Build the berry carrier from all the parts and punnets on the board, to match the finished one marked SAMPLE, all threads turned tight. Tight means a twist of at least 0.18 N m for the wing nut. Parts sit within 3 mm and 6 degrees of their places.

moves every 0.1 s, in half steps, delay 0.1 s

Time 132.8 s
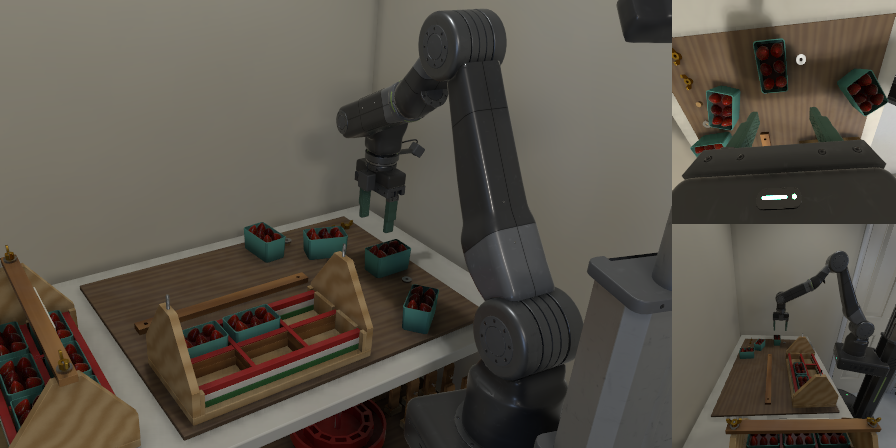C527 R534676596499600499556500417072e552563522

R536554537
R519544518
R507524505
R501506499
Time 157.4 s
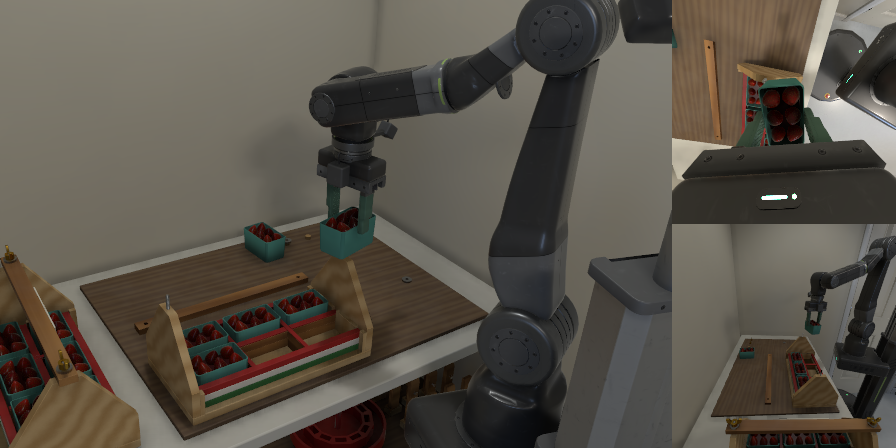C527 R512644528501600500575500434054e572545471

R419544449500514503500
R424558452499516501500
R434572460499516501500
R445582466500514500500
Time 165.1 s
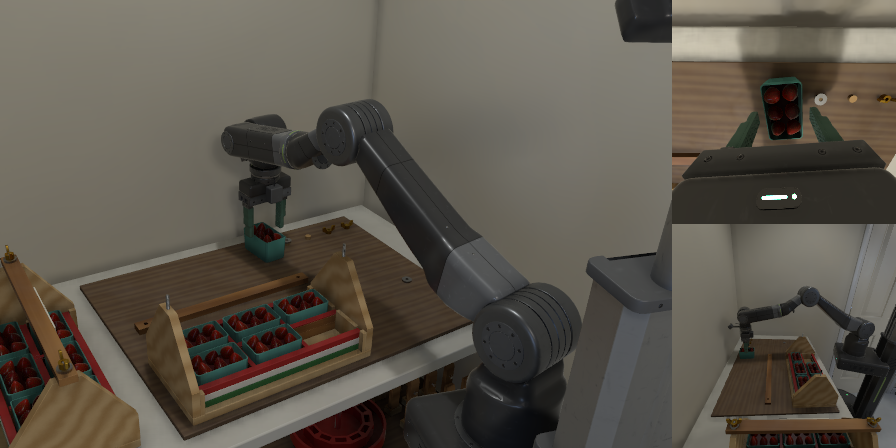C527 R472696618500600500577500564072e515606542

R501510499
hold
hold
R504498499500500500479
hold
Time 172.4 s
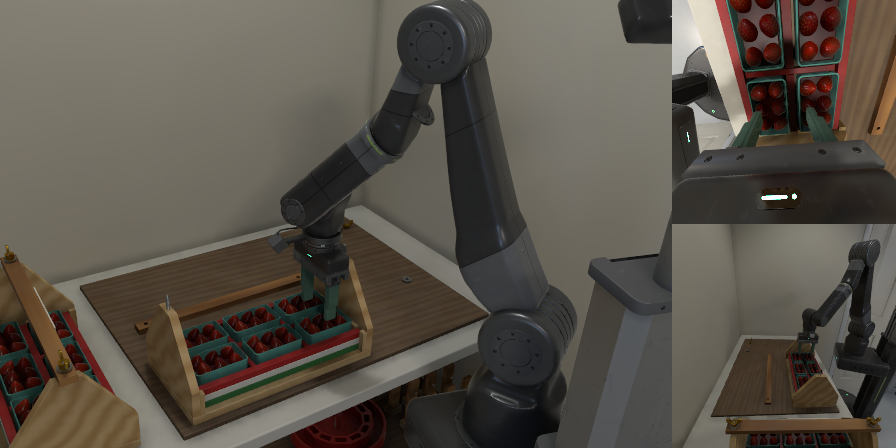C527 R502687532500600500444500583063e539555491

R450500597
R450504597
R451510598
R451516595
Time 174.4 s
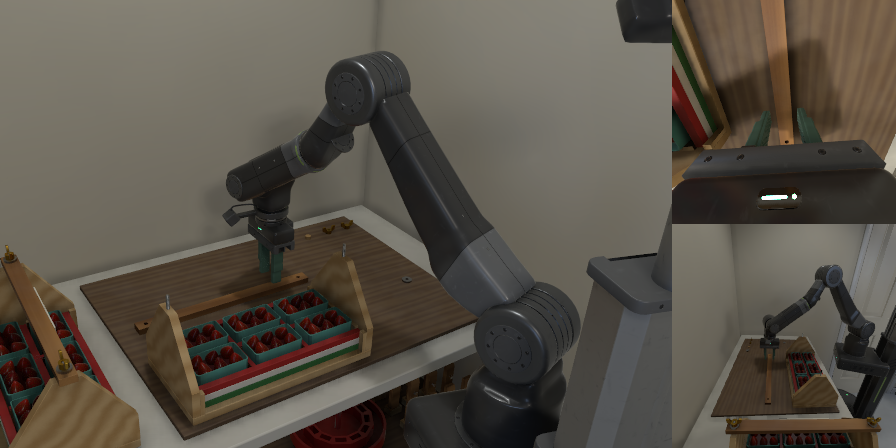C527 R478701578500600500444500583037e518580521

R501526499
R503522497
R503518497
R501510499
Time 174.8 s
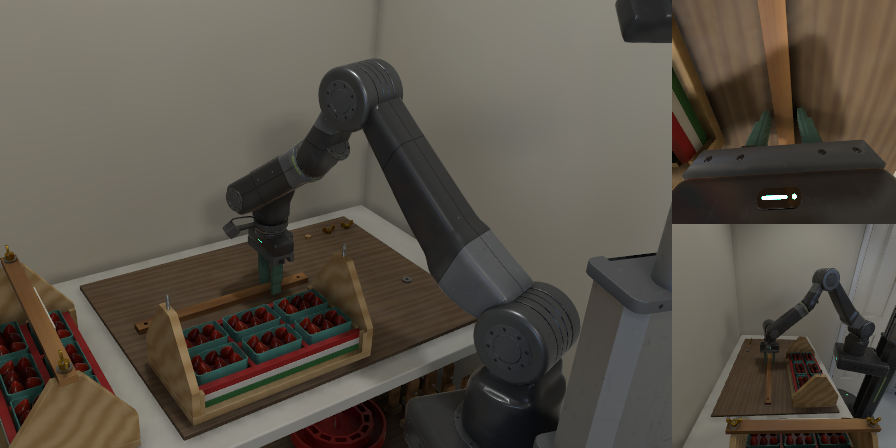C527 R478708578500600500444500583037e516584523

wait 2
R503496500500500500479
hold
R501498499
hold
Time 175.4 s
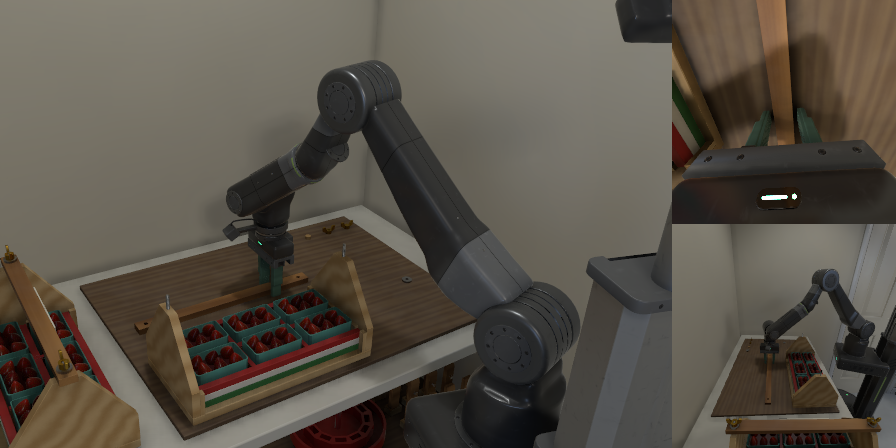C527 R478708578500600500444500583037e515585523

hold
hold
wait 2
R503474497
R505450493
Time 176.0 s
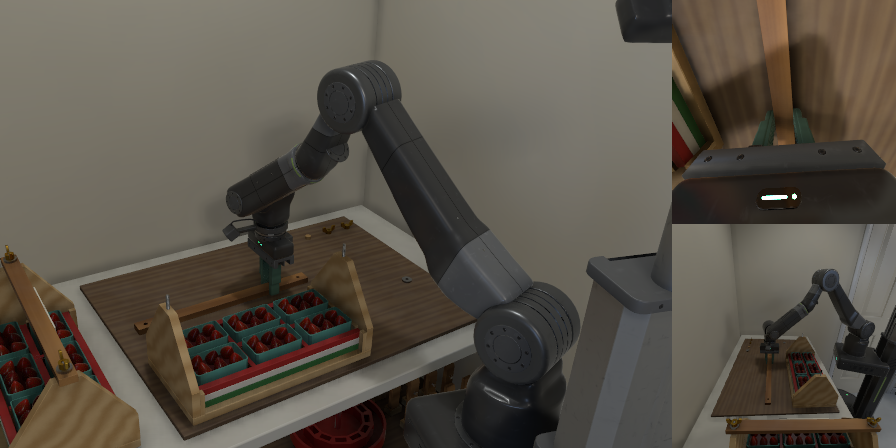C527 R478708578500600500444500583025e515585523

R511430479
R520422463
R527418449
R531418439
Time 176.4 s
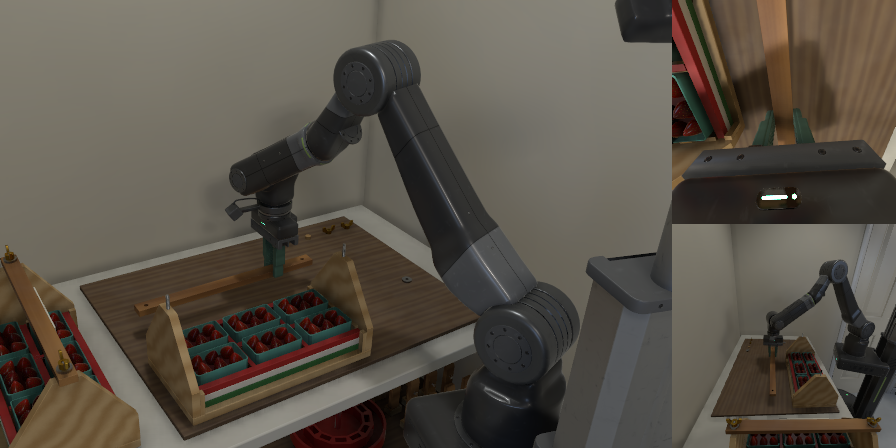C527 R481693572500600501444499583025e521575516

R533420435
R533422432
R533424432
R533424429
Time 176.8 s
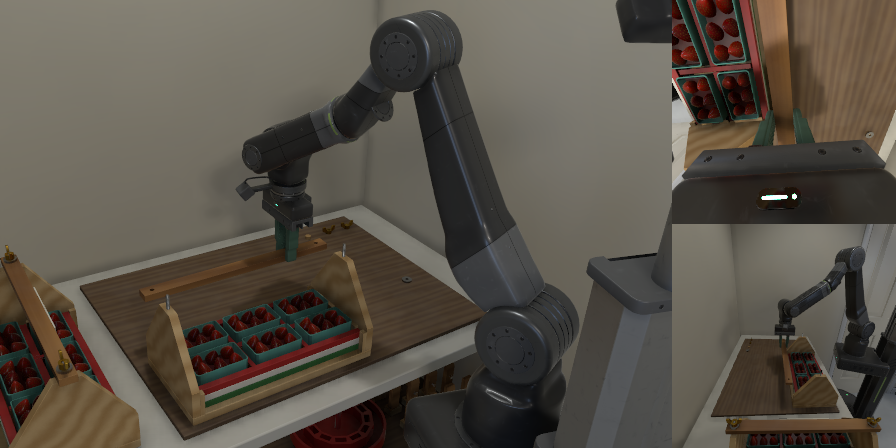C527 R488675558500600501444499583025e533561503

R536428427
R536430427
R536438427
R535450431
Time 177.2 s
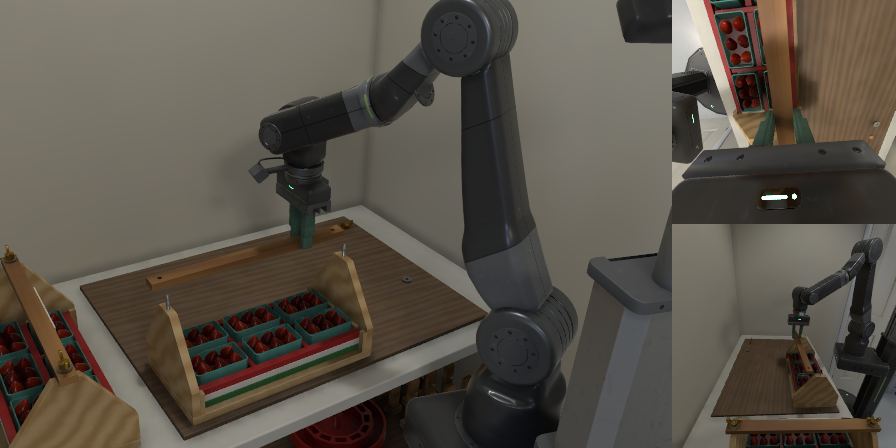C527 R495660542500600501444499583025e548551488

R525478450
R514504471
R506512489
hold
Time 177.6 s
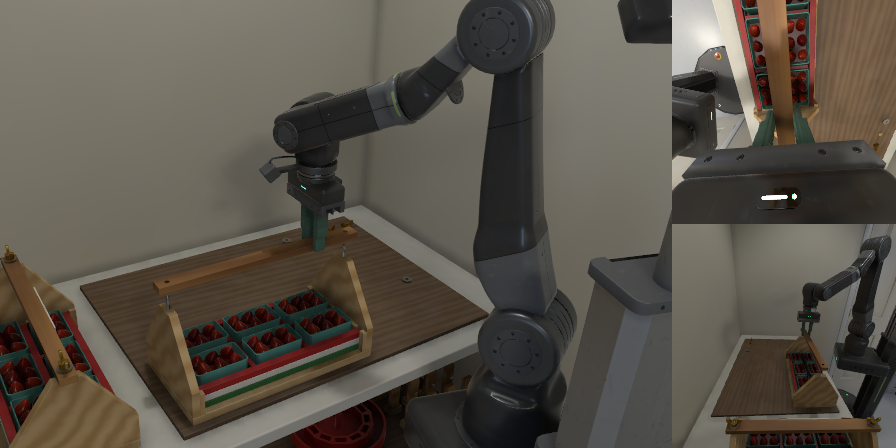C527 R500657532500600500444500583025e557547480

hold
R500498500
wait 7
R501504499
R501508499
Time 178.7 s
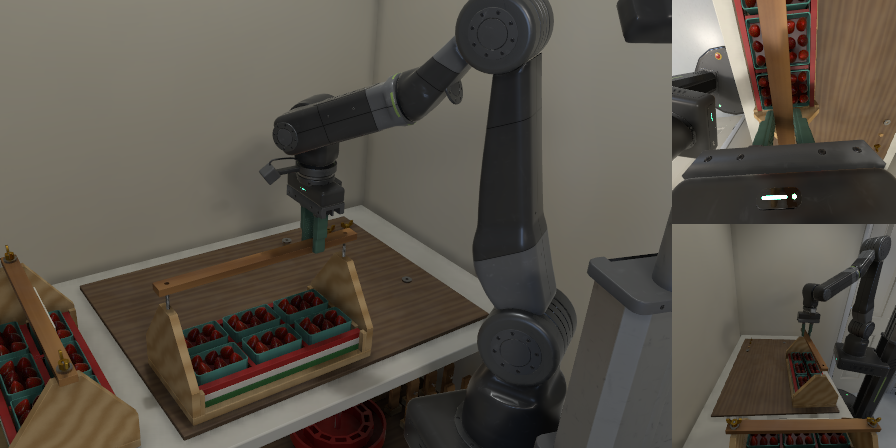C527 R499657532500600500444500583025e557547480

R501516499
R501522501
R501526501
R501528499
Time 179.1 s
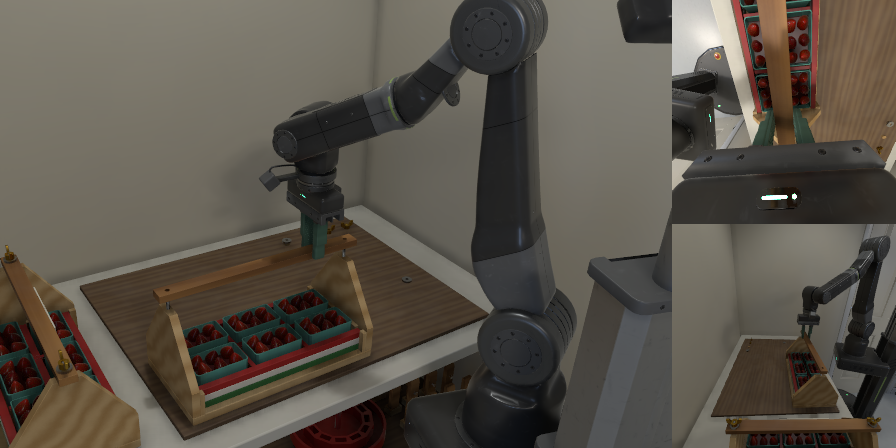C527 R500661532500600500444500583025e555548481

R501522499
R501514499
R503506500
hold
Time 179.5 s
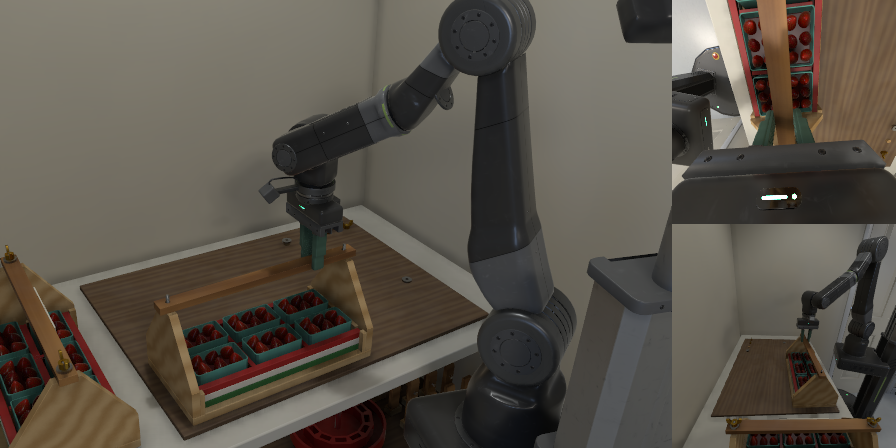C527 R499666532500600500444500583025e552549483

hold
hold
R501500499500500500513
hold
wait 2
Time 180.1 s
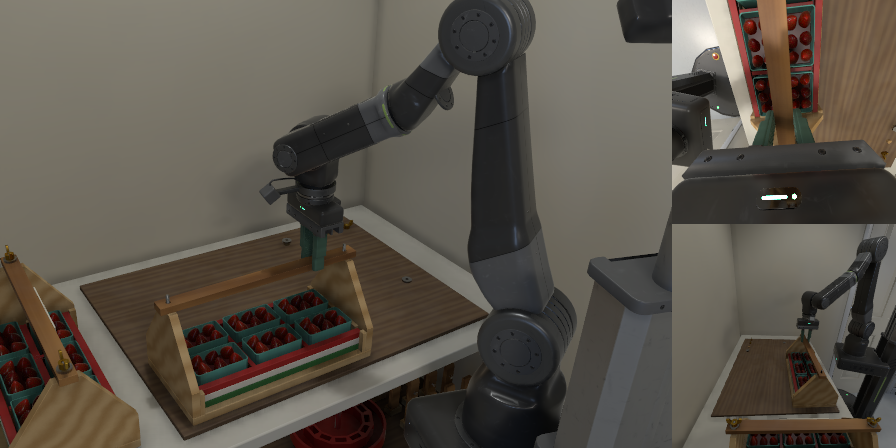C527 R500666532500600500444500583027e552549483

hold
hold
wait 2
R501476501
R500456508
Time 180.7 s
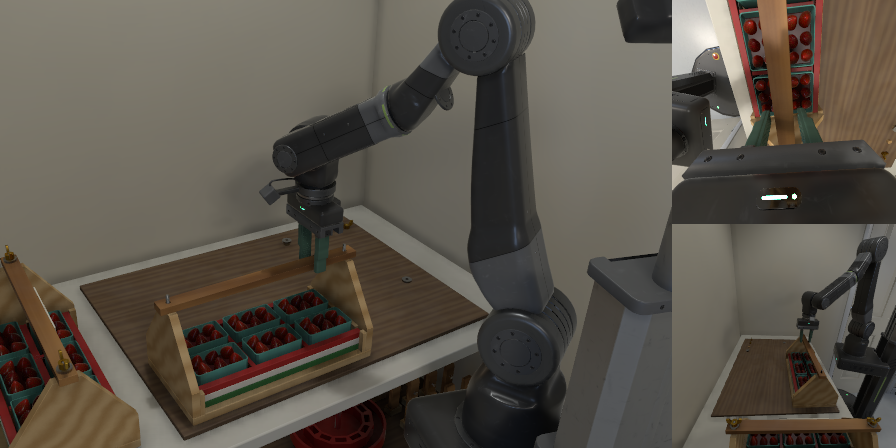C527 R500666532500600500444500583038e552549483

R499462528
R495480551500500500494
R489500577
R487514596
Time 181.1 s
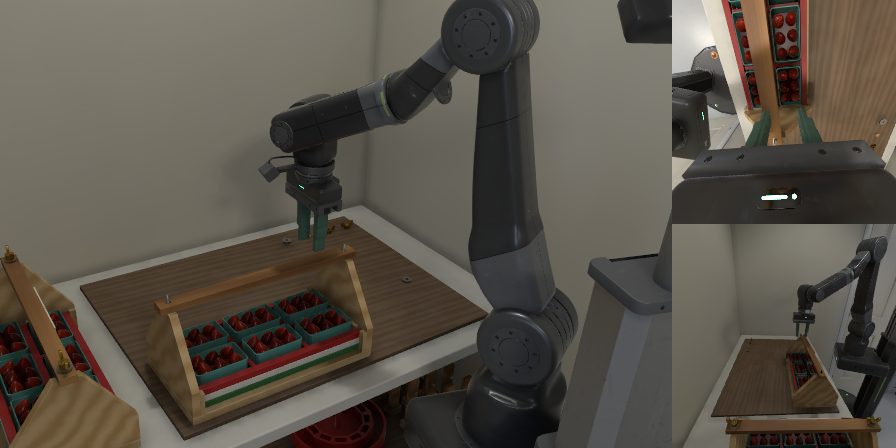C527 R498659541500600500444500583038e553549484

R486524604
R486528604
R487532601
R485534600
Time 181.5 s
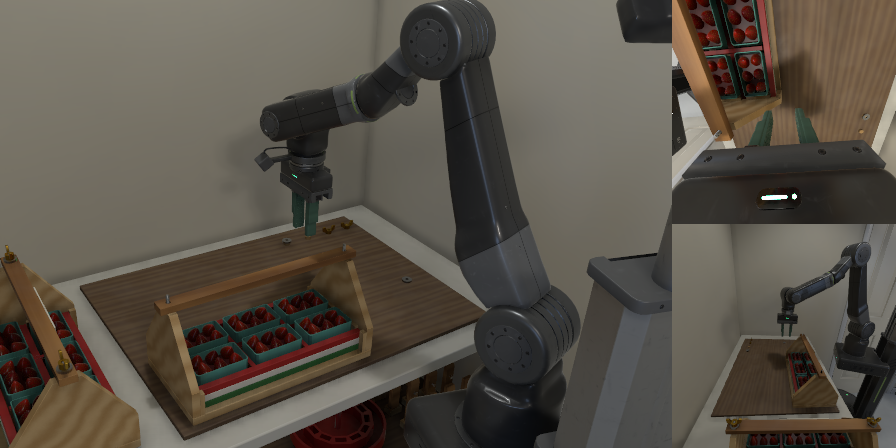C527 R495664564500600499444501583032e543555499

R487536598
R487538598
R485540597
R487542596
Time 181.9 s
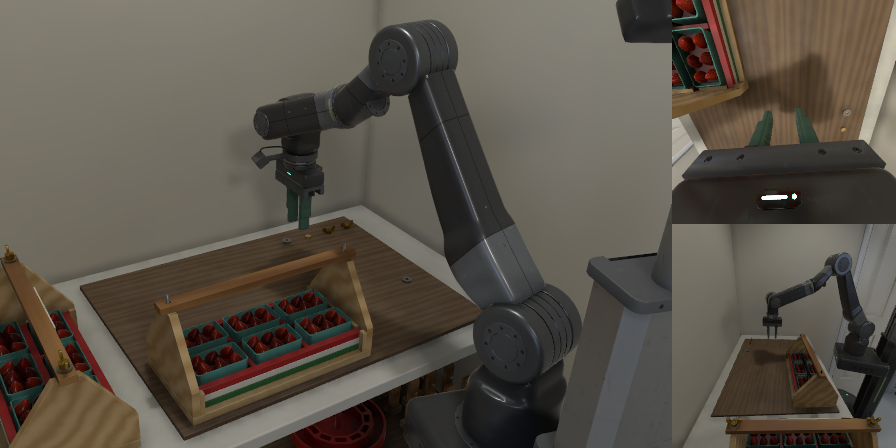C527 R491673586500600499444501583032e534567515

R488544594
R487546596
R487546593
R487548593
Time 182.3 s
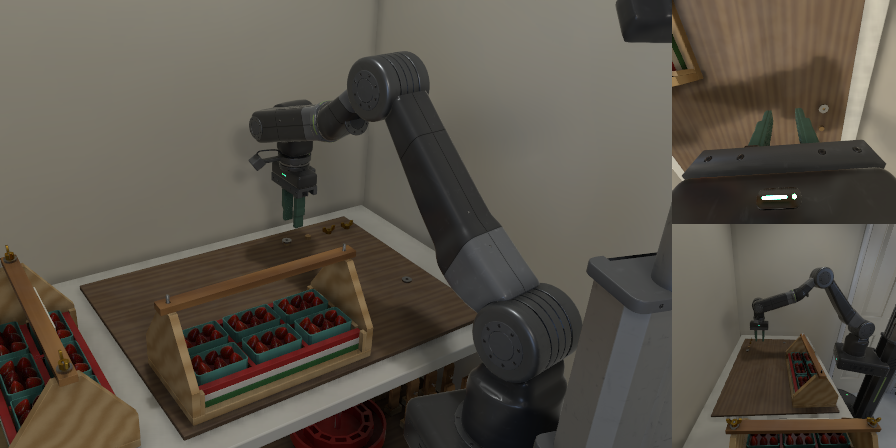C527 R488683608500600499444501583032e527582531

R487552590
R487556582
R491548559
R497538535
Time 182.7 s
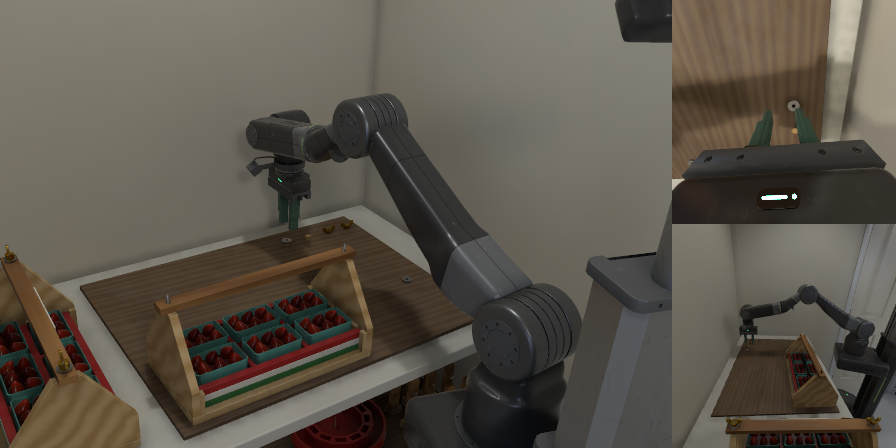C527 R485695627500600499444501583032e522604546

R501518516
hold
R501498499
hold
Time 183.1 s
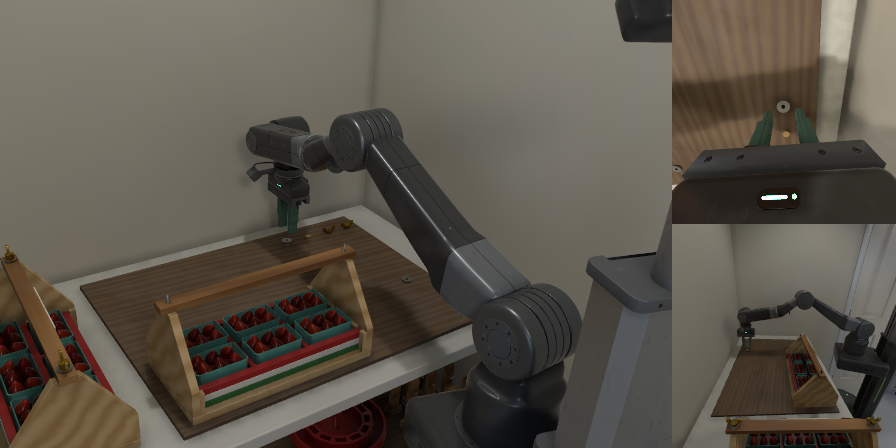C527 R484699630500600500444500583032e521612549

hold
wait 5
R501496499
hold
hold
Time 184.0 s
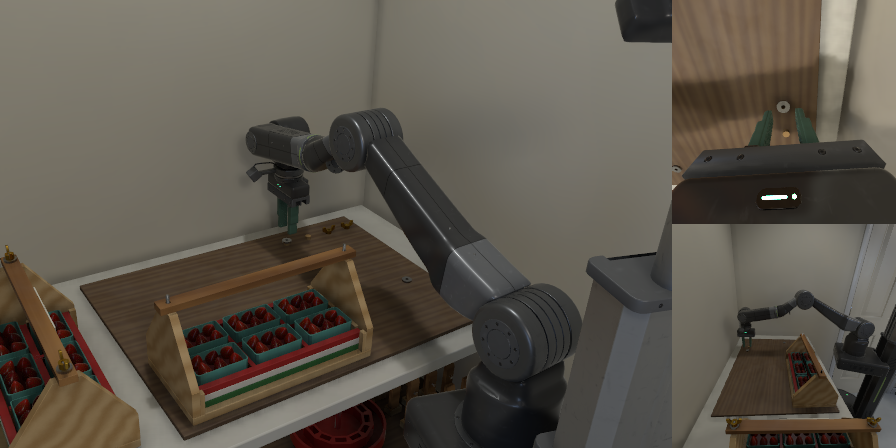C527 R484699630500600500444500583032e521612549

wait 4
R502518496
R500536494
R502536496
R501524499
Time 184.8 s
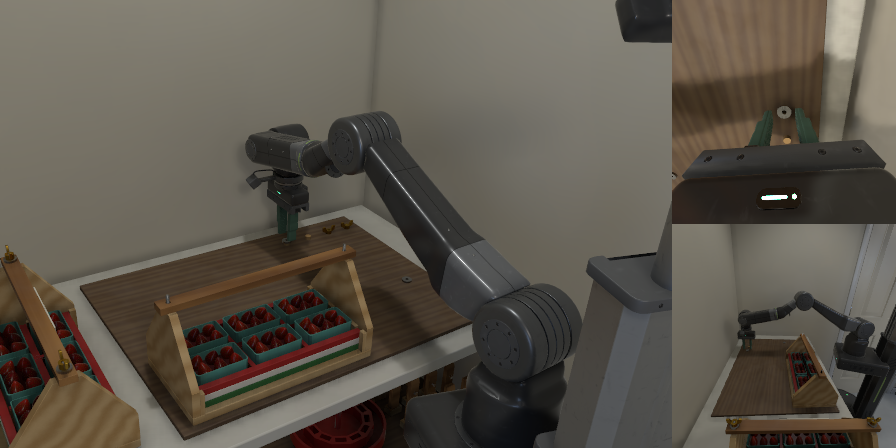C527 R484704629500600500444500583032e520613550

R501512499
hold
hold
R503498497500500500480
hold
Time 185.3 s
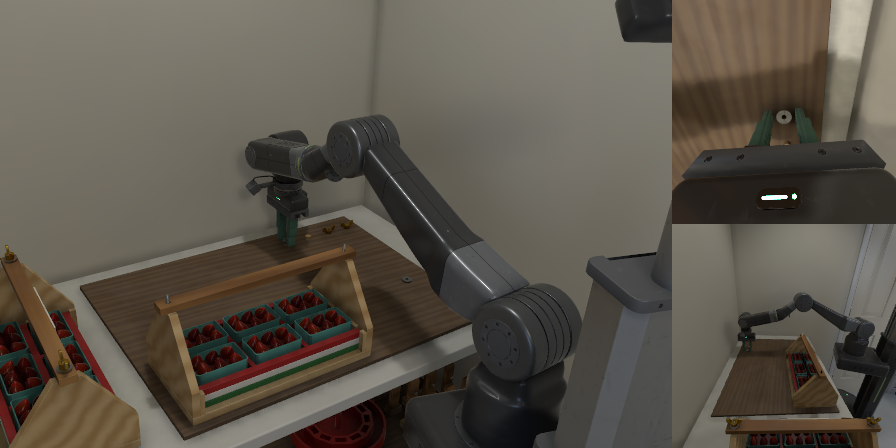C527 R484707629500600500444500583032e520615550

hold
hold
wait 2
R500480492
R495462480
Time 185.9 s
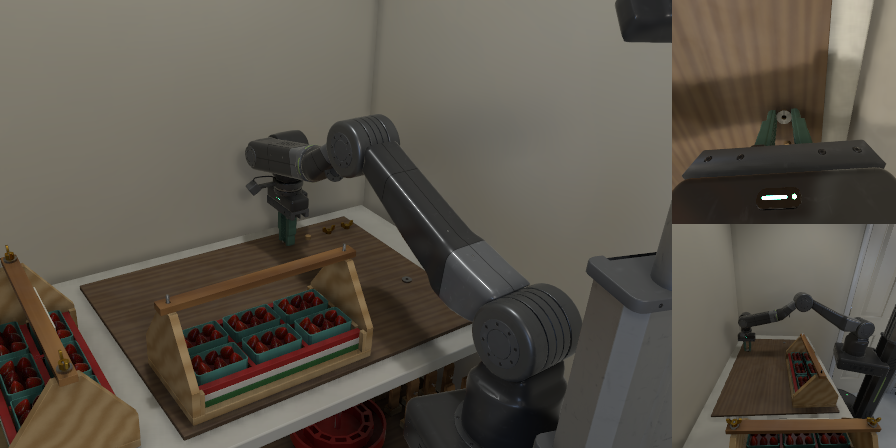C527 R484707629500600500444500583021e520615550

R487454453
R481458428
R475456412
R474454405
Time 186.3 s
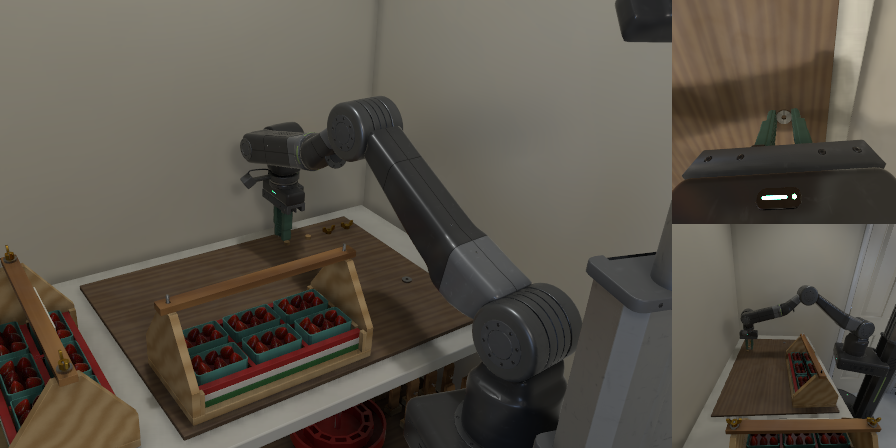C527 R481699620500600500444500583021e520603543

R472456404
R471458402
R472460401
R472458401
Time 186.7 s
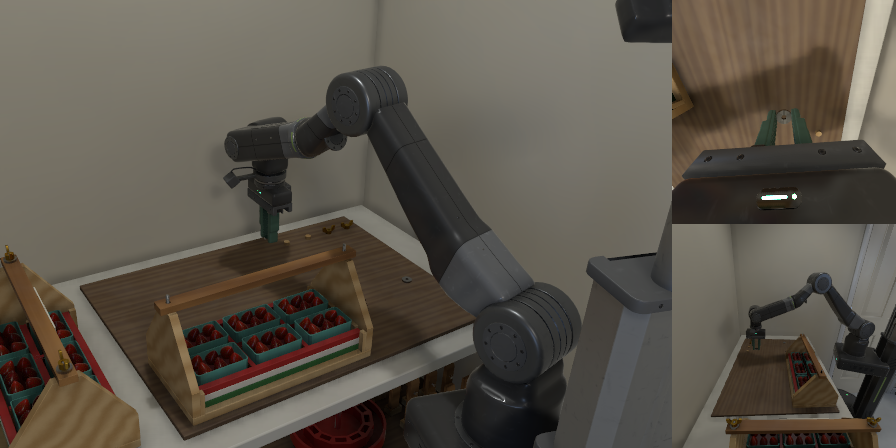C527 R475689599500600500444500583021e519587529

R472458401
R472460401
R472462404
R472462404
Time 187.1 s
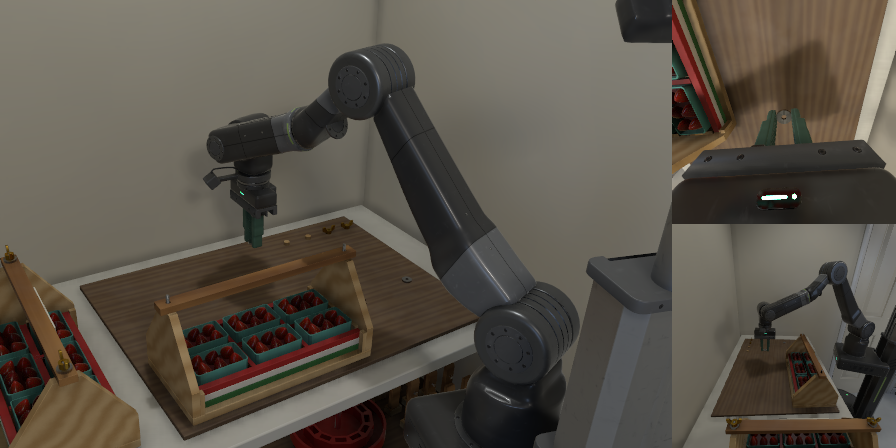C527 R468681577500600500444500583021e519575515

R472462401
R471462399
R472462401
R472462401
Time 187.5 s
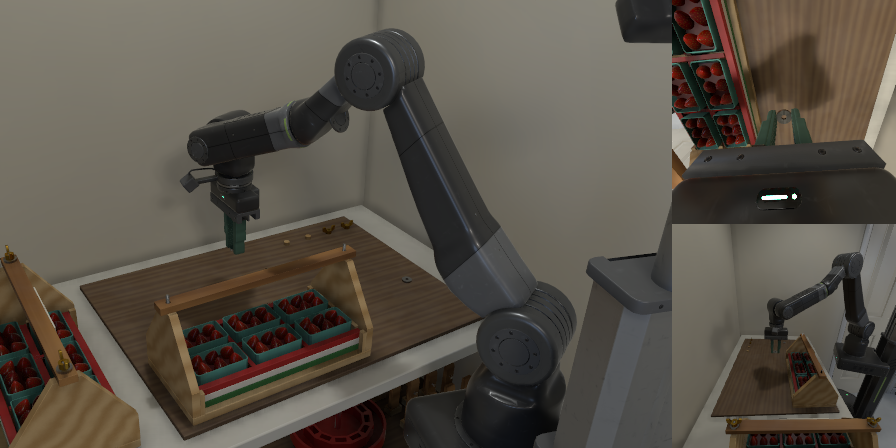C527 R461673555500600500444500583021e521567501

R472464401
R471466399
R472466398
R471468399
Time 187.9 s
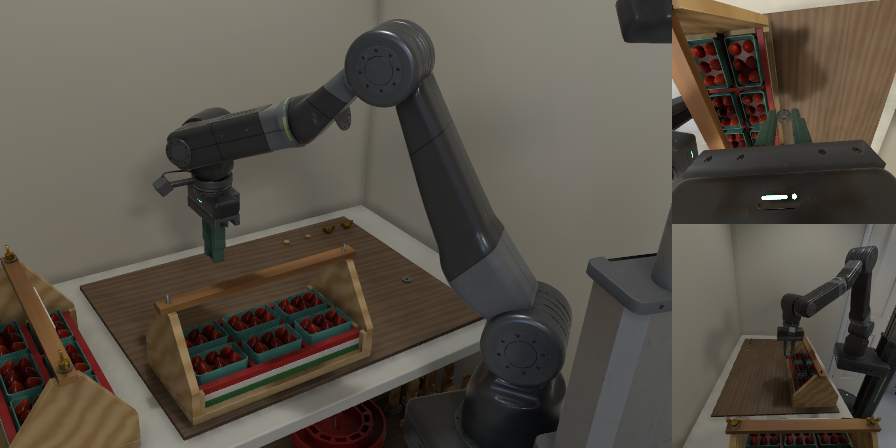C527 R455665533500600500444500583021e523562489

R472468401
R472472401
R471474399
R472482404
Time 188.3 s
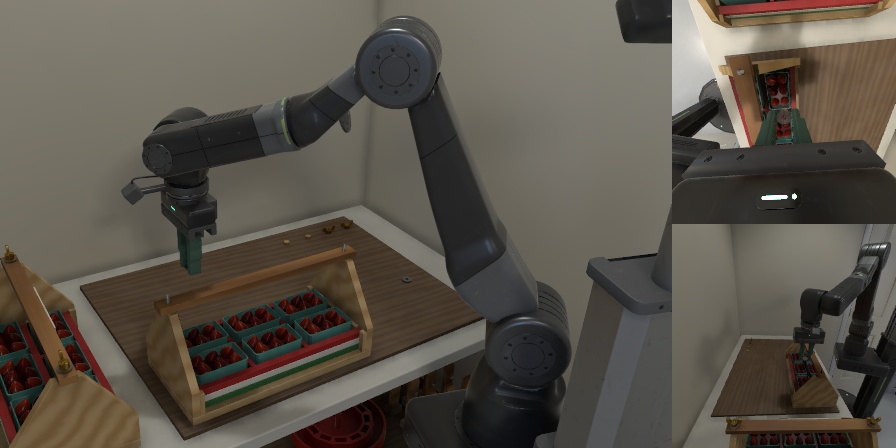C527 R448658511500600500444500583021e525559478

R481498428
R489510456
R495510480
hold
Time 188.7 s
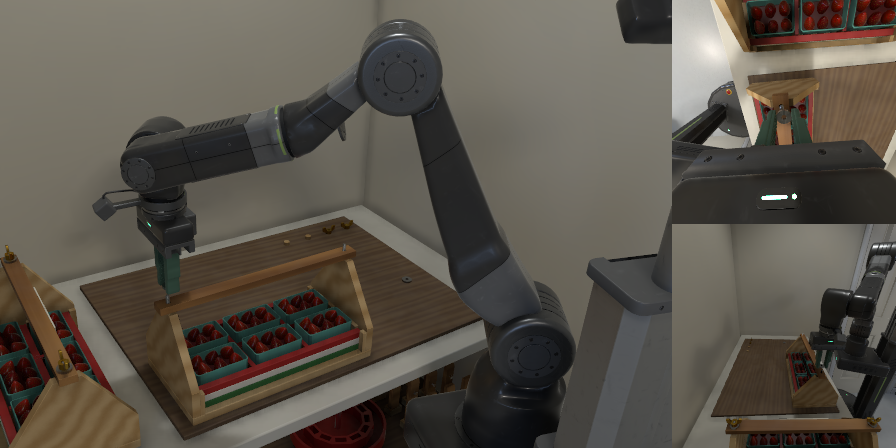C527 R443657494500600500444500583021e524559472

hold
hold
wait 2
R501500501
hold
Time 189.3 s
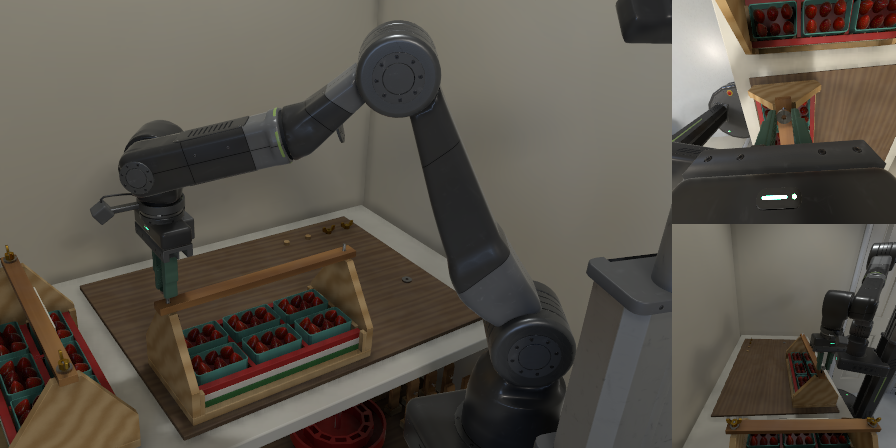C527 R443658494500600500444500583021e524559471

hold
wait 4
R504508502
R504518502
hold
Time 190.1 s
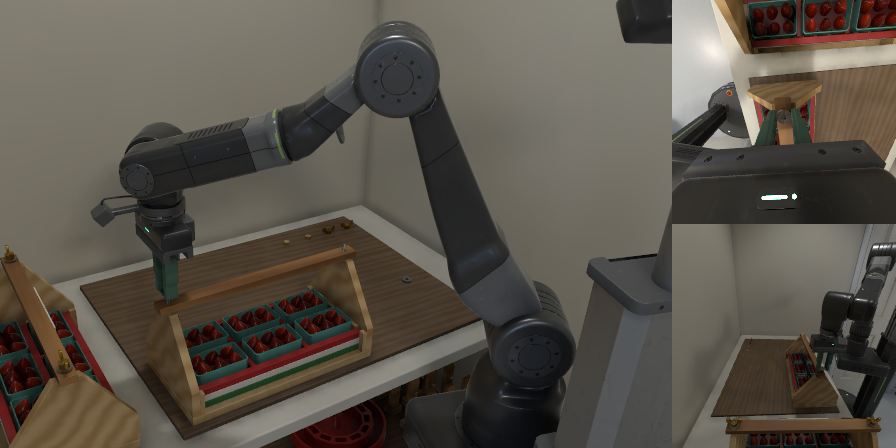C527 R443660494500600500444500583021e523560472

hold
R501500501
hold
R503500500
R503508500
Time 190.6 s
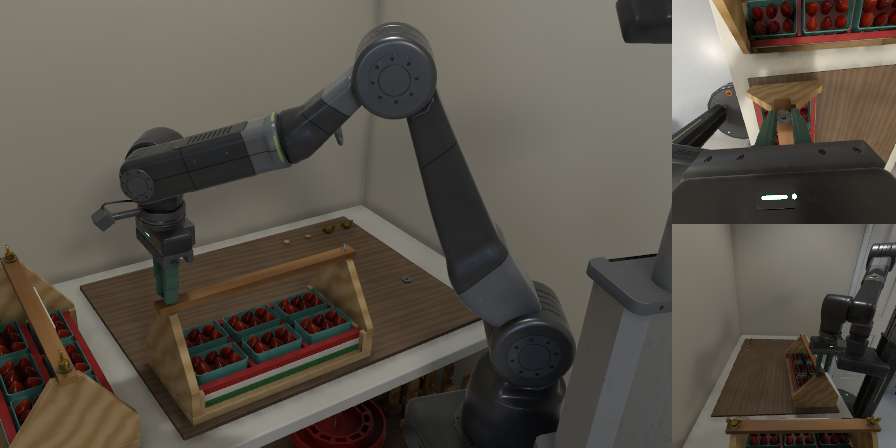C527 R443661494500600500444500583021e523560472

R503516500500500500510
R503512500500500500509
hold
hold
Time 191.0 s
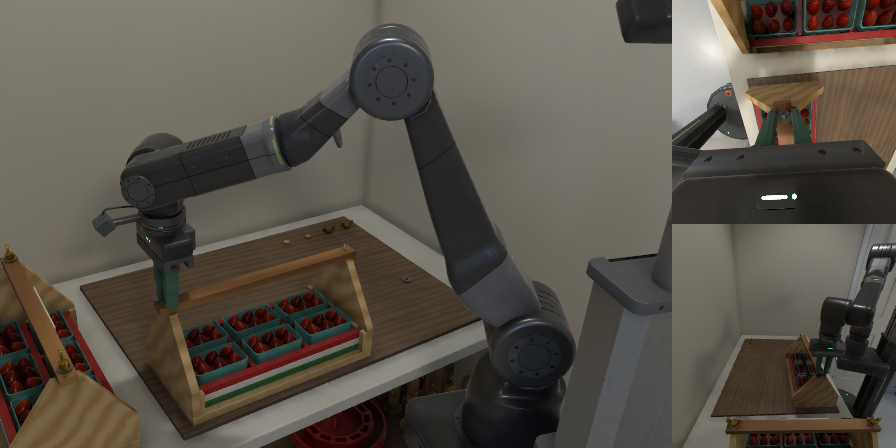C527 R443663494500600500444500583021e522561472

hold
hold
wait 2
R503478503
R510458508
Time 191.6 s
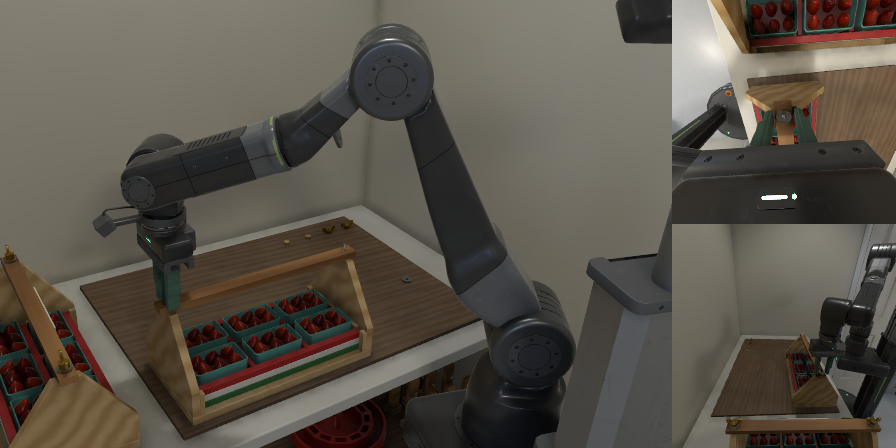C527 R443663494500600500444500583030e522561472

R527460521
R543474539500500500503
R561484555
R573488566
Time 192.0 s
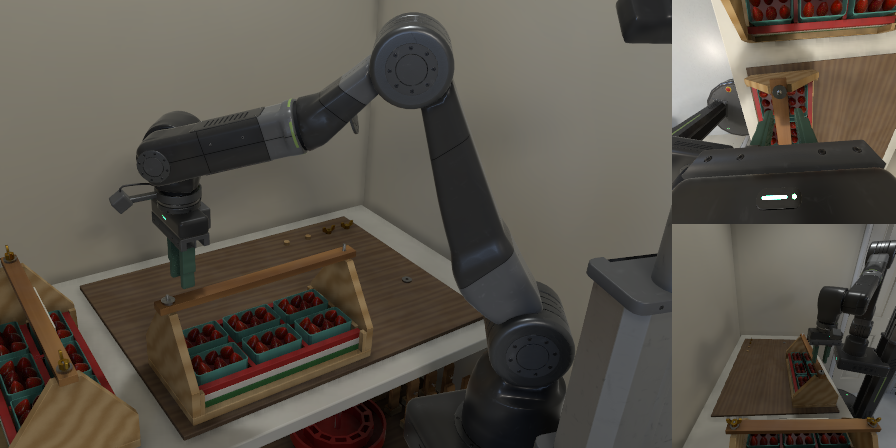C527 R450656500500600500444500583031e528557473

R580492570
R580496570
R580498570
R580500570
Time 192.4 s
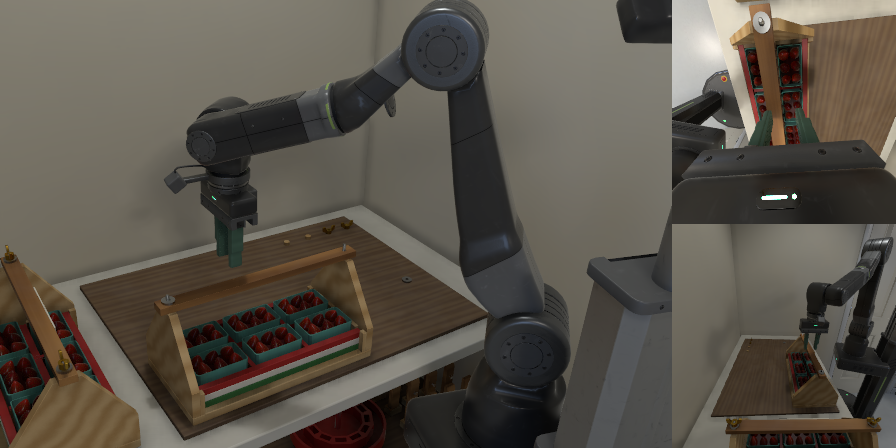C527 R467655516500600500444500583033e539553478

R580504570
R580506570
R580508570
R580510570
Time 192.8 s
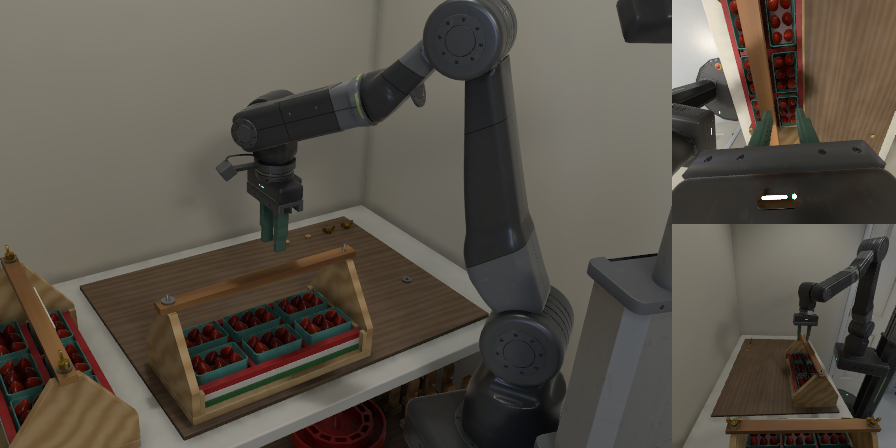C527 R484656532500600499444500583033e547550482

R580510570
R580512570
R579516569
R579520569
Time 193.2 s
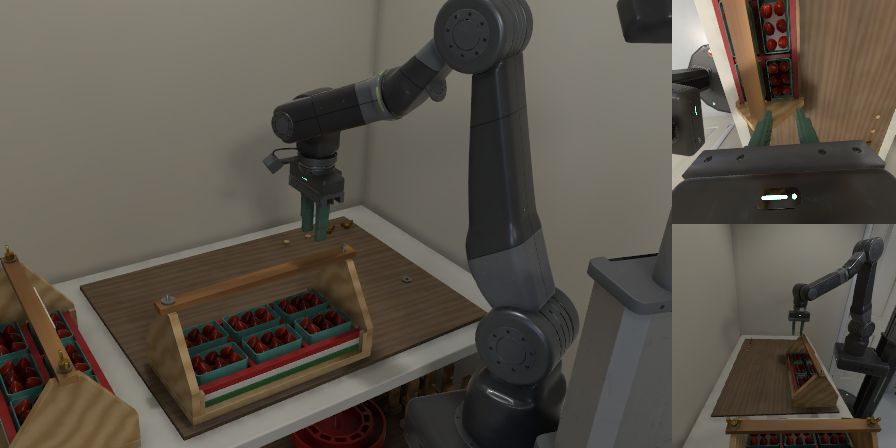C527 R502659548500600499444500583033e552550487

R579522569
R577524570
R576526569
R576530566
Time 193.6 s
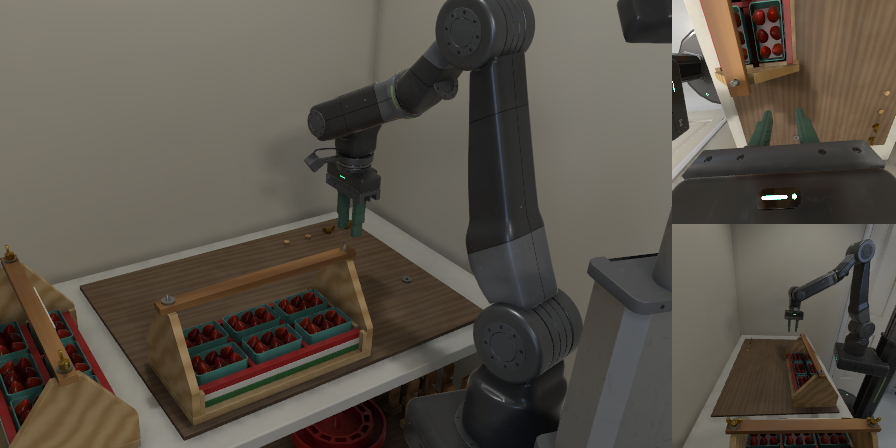C527 R519664563500600499444500583033e554551496

R575536565
R573540566
R571546563
R568552560
